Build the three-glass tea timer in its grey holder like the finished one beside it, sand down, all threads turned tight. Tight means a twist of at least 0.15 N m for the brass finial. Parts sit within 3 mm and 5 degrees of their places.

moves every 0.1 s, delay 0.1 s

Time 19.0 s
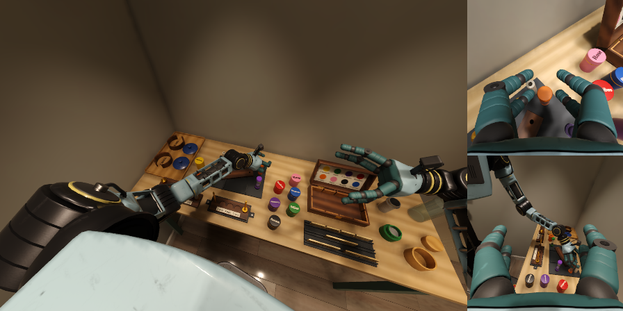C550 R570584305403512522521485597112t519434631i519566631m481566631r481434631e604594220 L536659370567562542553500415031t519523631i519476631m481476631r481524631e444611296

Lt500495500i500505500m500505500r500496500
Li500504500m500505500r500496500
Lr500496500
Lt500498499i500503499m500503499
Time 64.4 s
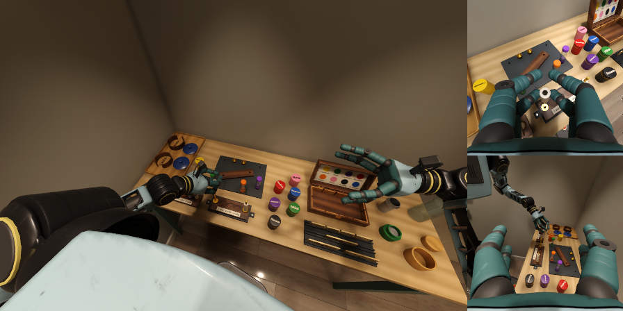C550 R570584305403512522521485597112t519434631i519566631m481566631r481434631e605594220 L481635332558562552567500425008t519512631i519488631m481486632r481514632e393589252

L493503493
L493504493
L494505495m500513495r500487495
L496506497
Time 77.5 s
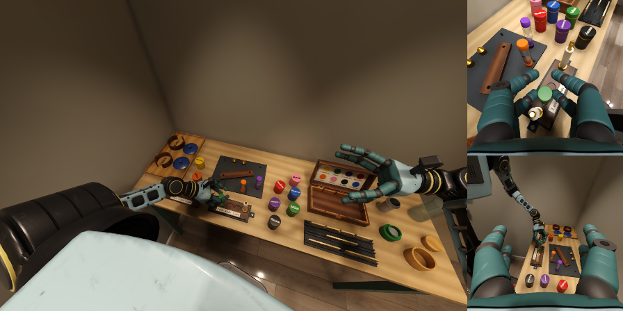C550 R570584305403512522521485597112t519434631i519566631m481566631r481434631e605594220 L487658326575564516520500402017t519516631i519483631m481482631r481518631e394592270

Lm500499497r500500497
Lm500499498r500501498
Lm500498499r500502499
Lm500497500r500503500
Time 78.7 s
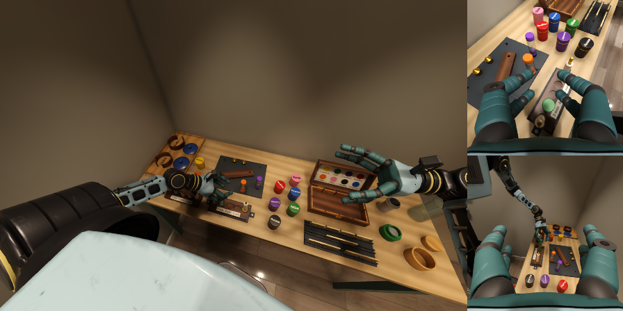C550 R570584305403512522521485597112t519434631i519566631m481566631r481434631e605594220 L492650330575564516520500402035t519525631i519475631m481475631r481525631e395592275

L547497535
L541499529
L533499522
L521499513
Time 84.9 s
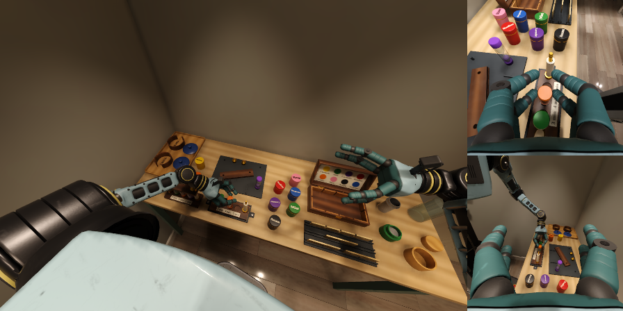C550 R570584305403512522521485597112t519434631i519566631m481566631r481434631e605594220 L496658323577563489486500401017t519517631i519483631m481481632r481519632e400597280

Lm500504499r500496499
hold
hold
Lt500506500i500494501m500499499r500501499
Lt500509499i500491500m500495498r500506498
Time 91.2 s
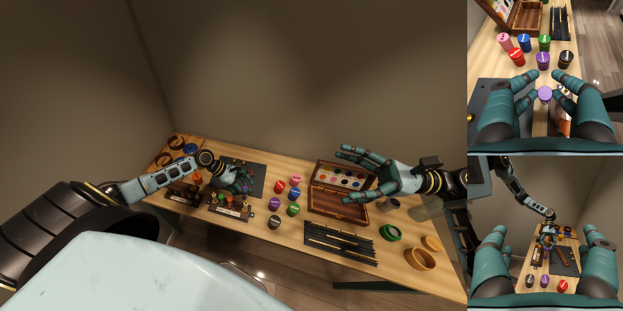C550 R570584305403512522521485597112t519434631i519566631m481566631r481434631e605594220 L511648328575563480474500403017t519517631i519483631m481481632r481519632e412602292

L478522475m500506498r500494498
L487517486
Lr500494498
hold
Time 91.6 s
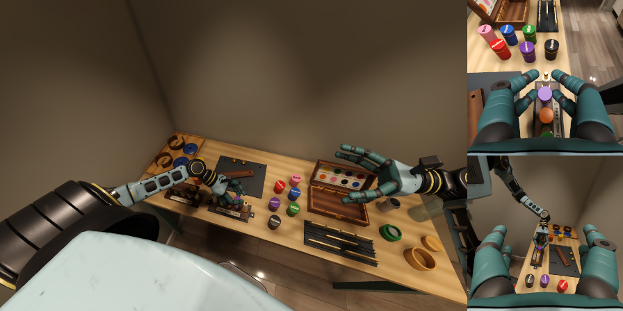C550 R570584305403512522521485597112t519434631i519566631m481566631r481434631e605594220 L504654320574563477470501405017t519517631i519483631m481482632r481518631e406600286

L499502498m500507498
Lr500493498
hold
hold
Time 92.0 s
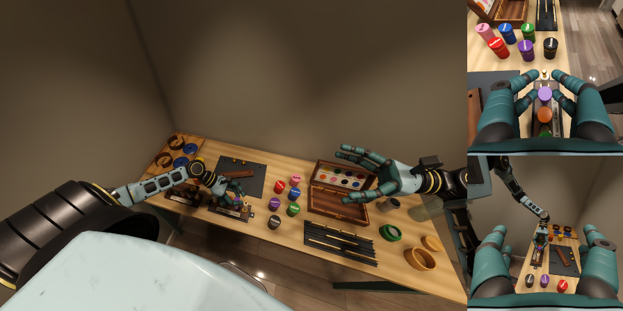C550 R570584305403512522521485597112t519434631i519566631m481566631r481434631e605594220 L504655320574563476469500405017t519517631i519483631m481482632r481518631e406600286

L501500499m500507497
L502500499m500508497r500492498
L503501499
L503502499r500492497
L503503499r500491497
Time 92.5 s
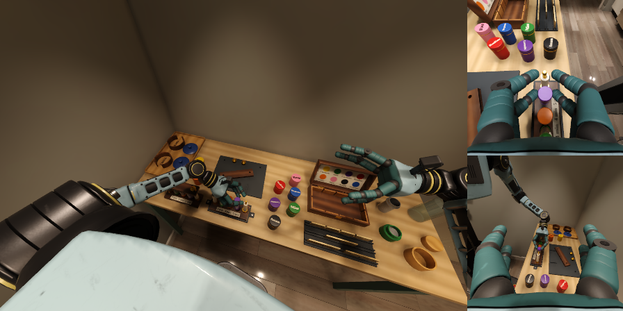C550 R570584305403512522521485597112t519434631i519566631m481566631r481434631e605594220 L504655320574563476469500405017t519517631i519483631m481482631r481518632e406600286

L502504499m500508497
L501505499
L500505499m500509497r500491497
L499505499
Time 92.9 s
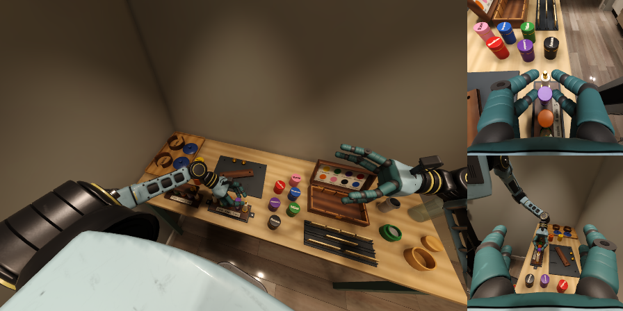C550 R570584305403512522521485597112t519434631i519566631m481566631r481434631e604594220 L505656320574563476469500405017t519517631i519483631m481482631r481518631e407601286

L499505499
Lr500490497
hold
Lm500510497
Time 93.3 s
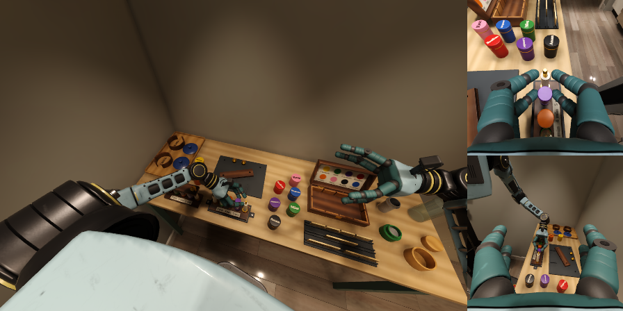C550 R570584305403512522521485597112t519434631i519566631m481566631r481434631e605594220 L505658320574563476469500405017t519517631i519483631m481482631r481518631e408602285

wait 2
Lt500512500i500488500m500497498r500502498
Lt500519500i500481500m500488499r500512498
Lm500485499r500515498
Lm500485500r500515500
Lm500490501r500510501
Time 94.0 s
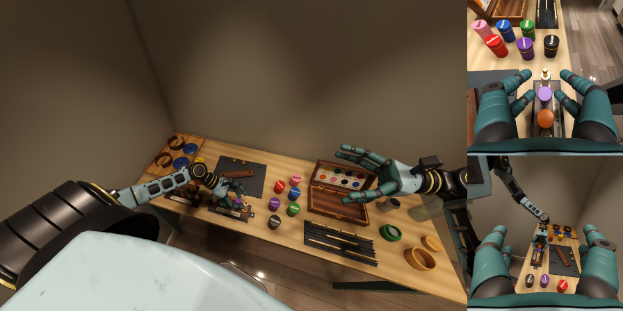C550 R570584305403512522521485597112t519434631i519566631m481566631r481434631e604594220 L505658320574563476469500405047t519532631i519469631m481474630r481526630e408602285

Lm500495501
hold
hold
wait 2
L500494499
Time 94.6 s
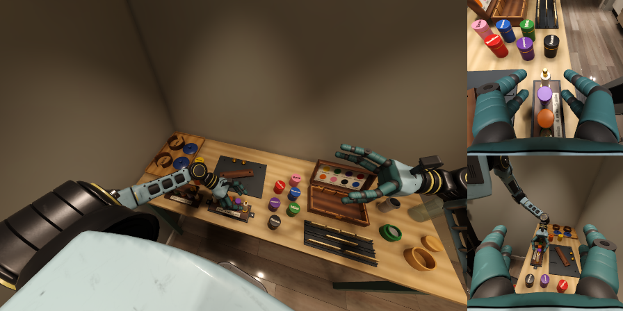C550 R570584305403512522521485597112t519434631i519566631m481566631r481434631e604594220 L505658320574563476469500405055t519535631i519465631m481464631r481535631e408602285

L500484499
L500474502500499500500
L499469506499496500500
L499473515499492500500
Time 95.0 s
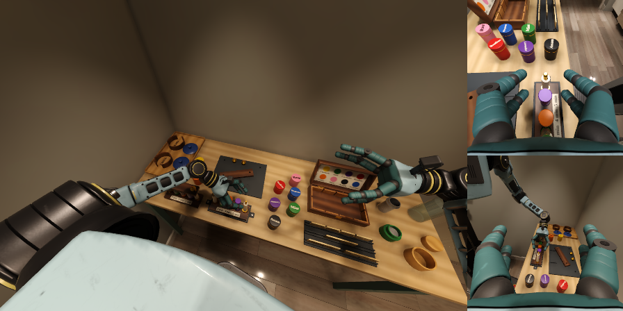C550 R570584305403512522521485597112t519434631i519566631m481566631r481434631e604594220 L505653320574563477470500405055t519535631i519465631m481464631r481535631e407600286

L499482526500489499500
L499496538500486499500
L499509548500485499500
L499520554500485499500
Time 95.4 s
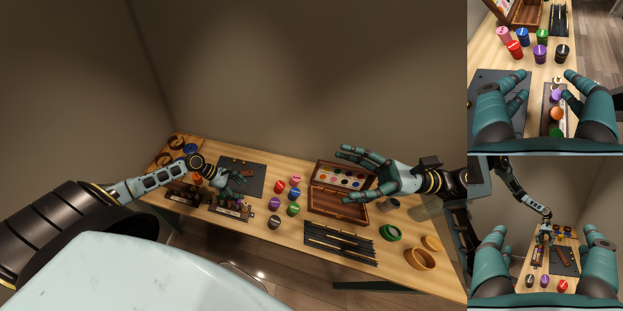C550 R570584305403512522521485597112t519434631i519566631m481566631r481434631e605594220 L505648329577562485481500402055t519535631i519465631m481464631r481535631e406599288

L499527558500485499500
L499530558501486500500
L498531558501486500500
L498530554501487500500
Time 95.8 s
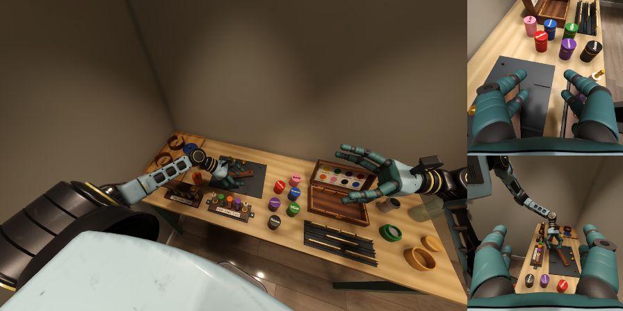C550 R570584305403512522521485597112t519434631i519566631m481566631r481434631e605594220 L505656347579561496496499400055t519535631i519465631m481464631r481535631e413603290

L498527549501488500500
L499523541501489501500
L499519533501491501500
L499514524501493501500
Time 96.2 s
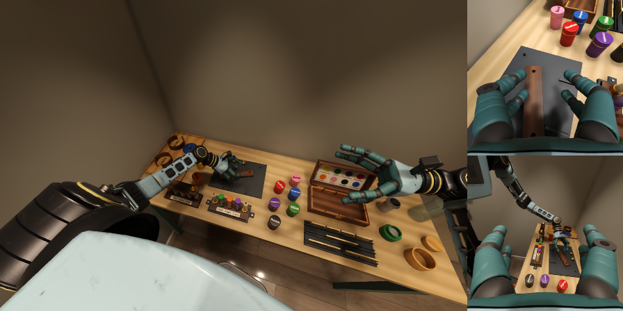C550 R570584305403512522521485597112t519434631i519566631m481566631r481434631e604594220 L504664362579561506508499400055t519535631i519465631m481464631r481535631e423606295

hold
hold
hold
hold
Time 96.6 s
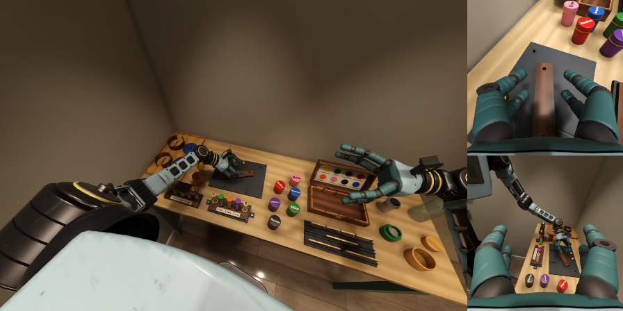C550 R570584305403512522521485597112t519434631i519566631m481566631r481434631e604594220 L504667367578562510512500401055t519535631i519465631m481464631r481535631e428607297

L500499499500500500500
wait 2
L500507500
L500514500
L500521500
L500523499
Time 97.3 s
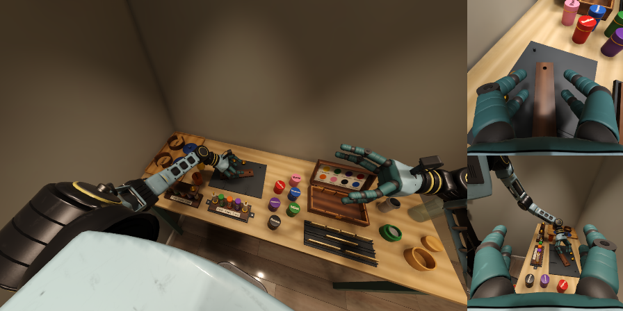C550 R570584305403512522521485597112t519434631i519566631m481566631r481434631e604594220 L504669367578562510512500401055t519535631i519465631m481464631r481535631e429607298

L500521499
L500517499
L499511499
hold
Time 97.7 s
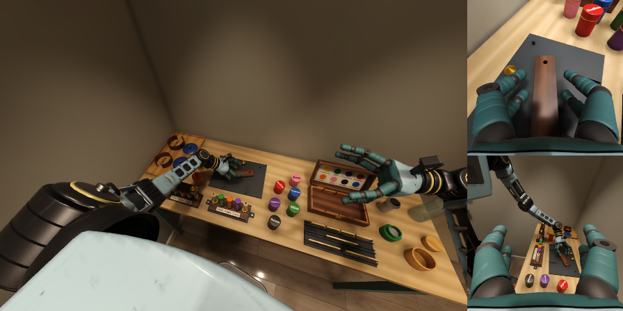C550 R570584305403512522521485597112t519434631i519566631m481566631r481434631e604594220 L505676367578561510512500401055t519535631i519465631m481464631r481535631e434608298

hold
hold
hold
Lt500495500i500505500m500505500r500495500
hold
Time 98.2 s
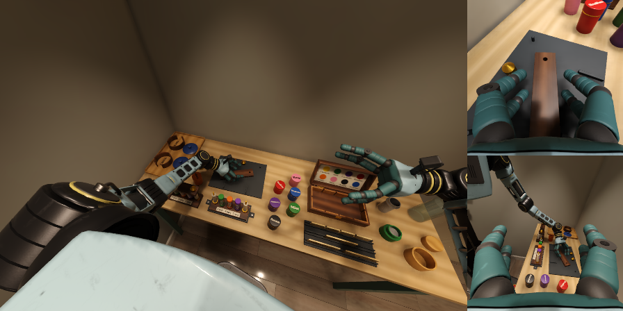C550 R570584305403512522521485597112t519434631i519566631m481566631r481434631e604594220 L504677367578562510512500401055t519535631i519465631m481465631r481535631e435608299

Lt500495500i500505500m500505500
Lt500495500i500505500m500505500r500495500
Lt500495500i500505500m500505500r500495500
Li500505500m500505500r500495500
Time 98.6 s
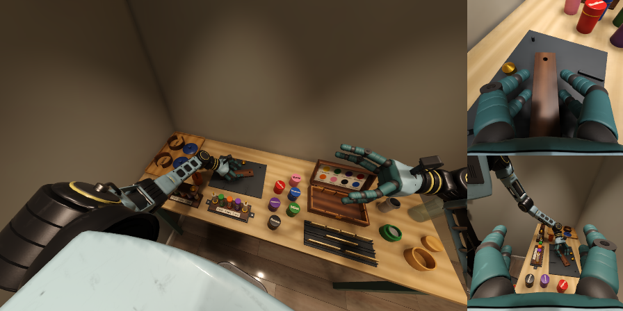C550 R570584305403512522521485597112t519434631i519566631m481566631r481434631e604594220 L504677367578562510512500401043t519529631i519470631m481470631r481530631e435608299

Lt500497499i500505499m500505499r500495499
Lt500491497i500514496m500516496r500485496
L500497499t500485495i500523492m500525492r500475492
L500487499t500488496i500519493m500524492r500477493
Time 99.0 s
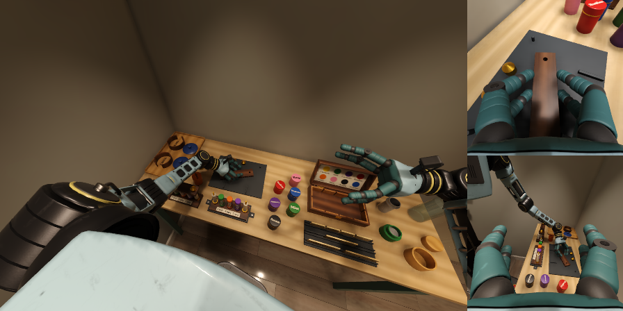C550 R570584305403512522521485597112t519434631i519566631m481566631r481434631e604594220 L504677367578562510512500401027t519522630i519479630m481472631r481528631e435608299

L499475497500502500500t500506502i500491502m500502500r500498500
L498461488500506500500t500511504i500484505
L496453477500511500500r500497501e464489497
L494451462500516500500m500504499r500495500
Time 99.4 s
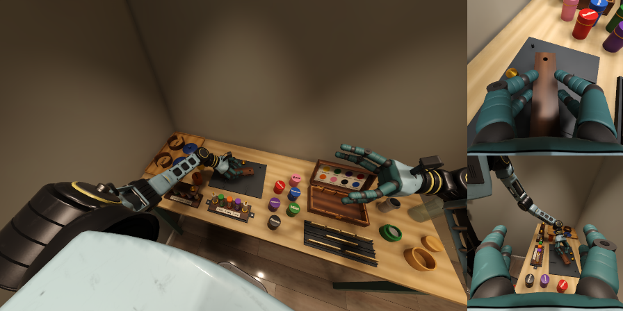C550 R570584305403512522521485597112t519434631i519566631m481566631r481434631e604594220 L504670366578562508510500400027t519523630i519480629m481472631r481529631e431607298

L491454450500519499500
L490461440499520499500m500505499r500494499
L489467436499520499500r500494499
L490472438499518499500m500506499r500493499
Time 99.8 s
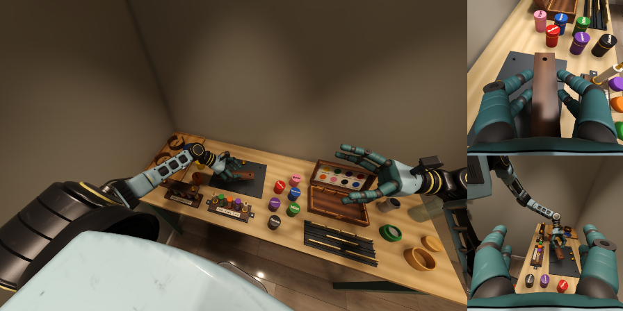C550 R570584305403512522520485597112t519434631i519566631m481566631r481434631e605594220 L502656351578562494492501400034t519525631i519475631m481472631r481528632e417603295

L491476443499516499500m500507499
L492480453499513499500r500492499
L494484463499510500500m500508499
L496490475500507500500r500492498
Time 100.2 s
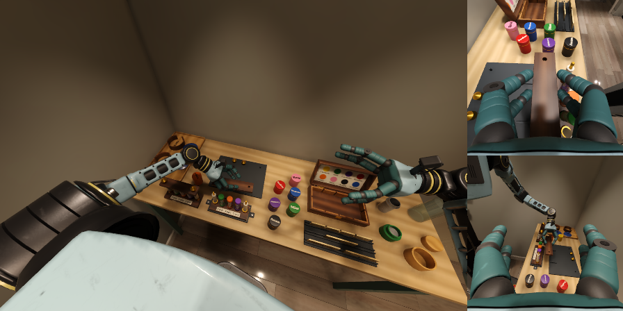C550 R570584305403512522521485597112t519434631i519566631m481566631r481434631e605594220 L499649335576562481476500403034t519525631i519475631m481472631r481528632e407599290

L498494486m500509499r500491498
hold
Lm500510499r500491498
Lm500510498r500490497
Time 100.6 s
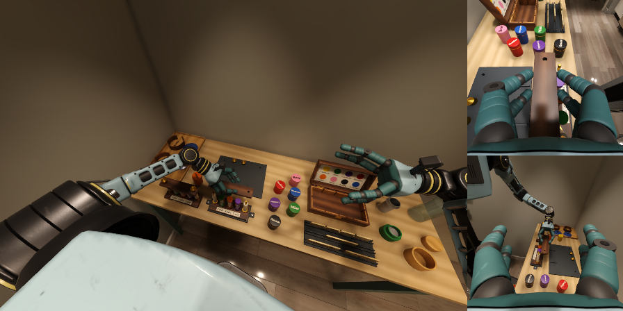C550 R570584305403512522521485597112t519434631i519566631m481566631r481434631e605594220 L498647330575562478472500404034t519525631i519475631m481472632r481528632e404597289

Lm500511498
hold
L499500497m500512497r500489497
L498500496
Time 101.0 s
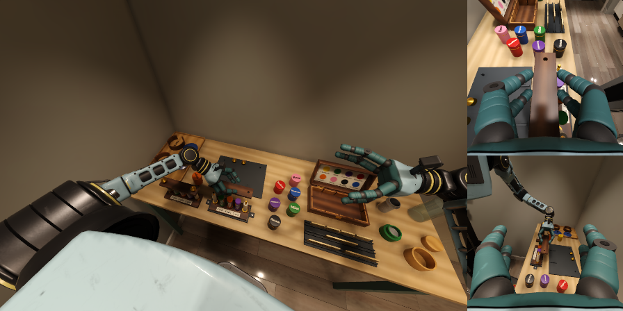C550 R570584305403512522521485597112t519434631i519566631m481566631r481434631e605594220 L498647330575562478472500404034t519525631i519475631m481472632r481527631e404597289

L497500492m500513497
L496500489
L496501486m500513496r500488497
L496501484m500514496
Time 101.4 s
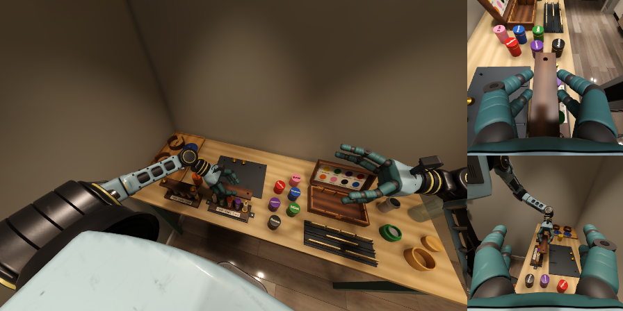C550 R570584305403512522521485597112t519434631i519566631m481566631r481434631e605594220 L497648328575562478472500404034t519525631i519475631m481472632r481528631e403596288

L495502485r500487497
L496502486m500514496
L496502488r500486497
L497503490m500515496r500485497
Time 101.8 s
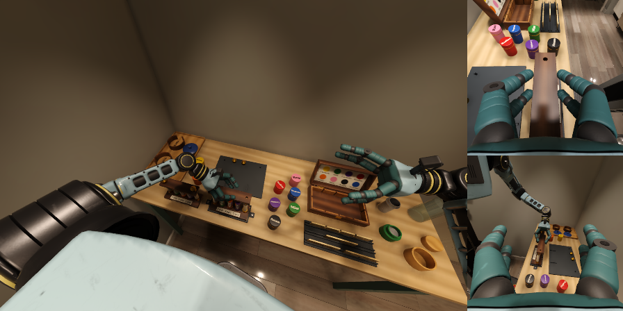C550 R570584305403512522521485597112t519434631i519566631m481566631r481434631e605594220 L496648324575562478472500404034t519525631i519475631m481473631r481528631e401595285

L498504493
L499506496
L499507498m500515496r500484497
L500507499
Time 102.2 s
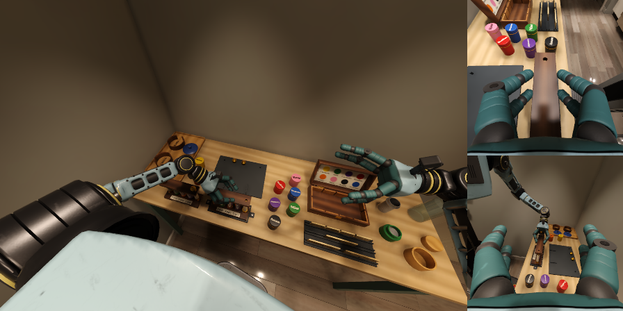C550 R570584305403512522521485597112t519434631i519566631m481566631r481434631e605594220 L496650322575562478472500404034t519525631i519475631m481473631r481528631e400595284

Lm500516495r500483496
hold
Lr500482495
L499500499m500517495
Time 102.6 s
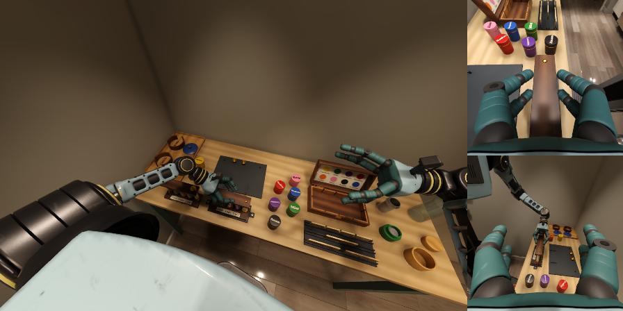C550 R570584305403512522521485597112t519434631i519566631m481566631r481434631e605594220 L496651322575562478472500404034t519525631i519475631m481473631r481528632e401596284

hold
Lr500481495
hold
L499500500500501500500m500518495r500481494
L499500500500502500500r500480494
hold
L499500500499501499500m500519495r500480494
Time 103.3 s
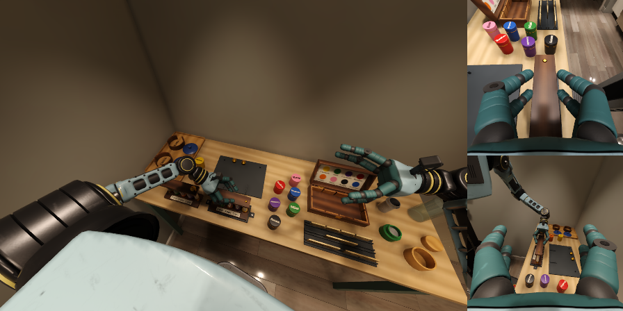C550 R570584305403512522521485597112t519434631i519566631m481566631r481434631e604594220 L496652322575562477471500404034t519525631i519475631m481473631r481527632e401596284

L499501500499500497500
L498502500499500495500r500479493
L498503499499500494500m500520495
L498503499498500494500r500479493
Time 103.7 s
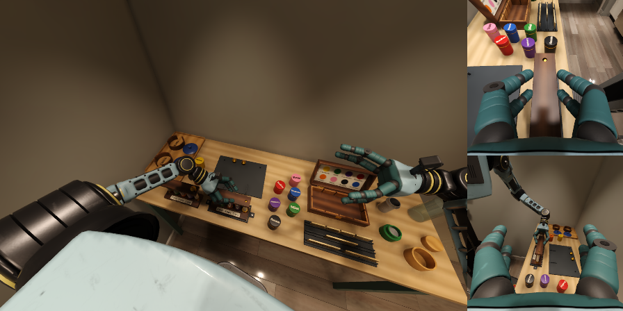C550 R570584305403512522521485597112t519434631i519566631m481566631r481434631e605594220 L496652323577559476470500405034t519525631i519475631m481473631r481527631e402597284

Lr500479493
Lm500521494r500479493
Lm500522494r500479493
hold
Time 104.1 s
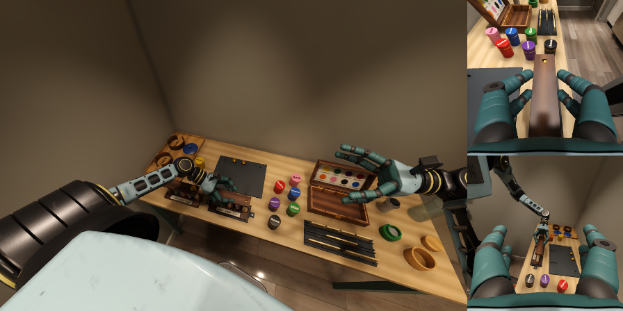C550 R570584305403512522521485597112t519434631i519566631m481566631r481434631e605594220 L495652323580555475470500405034t519525631i519475631m481472631r481527631e402598283

Lr500478493
Lm500523493
hold
L500500498m500524493
L500499498
hold
Lm500525492
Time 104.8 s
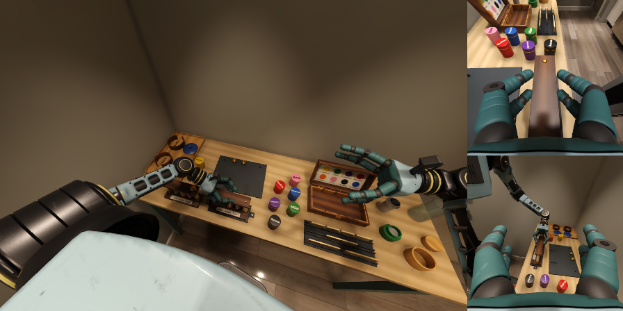C550 R570584305403512522521485597112t519434631i519566631m481566631r481434631e605594220 L495652322579555475470500405034t519525631i519475631m481472631r481527631e402598282

L500500498r500477492
L500502498
L500505499m500526492
L500506499
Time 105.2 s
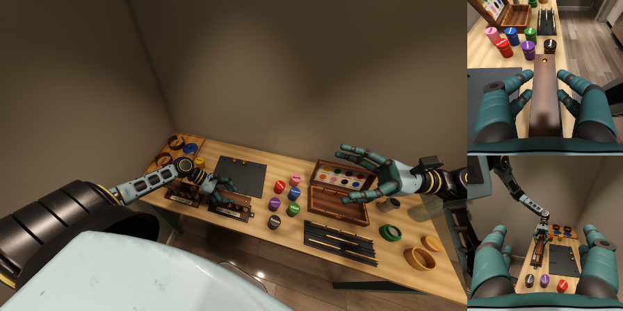C550 R570584305403512522521485597112t519434631i519566631m481566631r481434631e605594220 L496653322579555475470500405034t519525631i519475631m481472631r481527631e402598282

L499507499m500527491r500476492
L499506499
hold
L500502499m500527491
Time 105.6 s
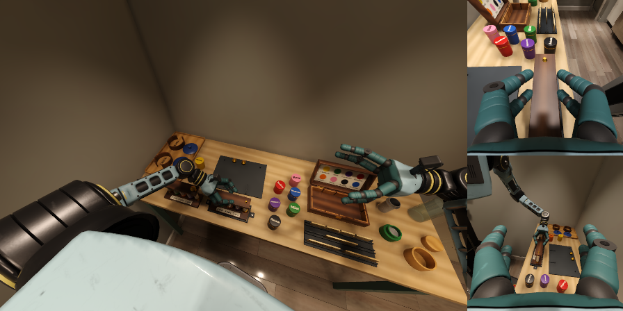C550 R570584305403512522521485597112t519434631i519566631m481566631r481434631e605594220 L495655322580555475470500405034t519525631i519475631m481473631r481527631e403599282

hold
Lm500528490r500475492
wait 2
Lt500510500i500490500m500519493r500485495
Lm500517494r500486495
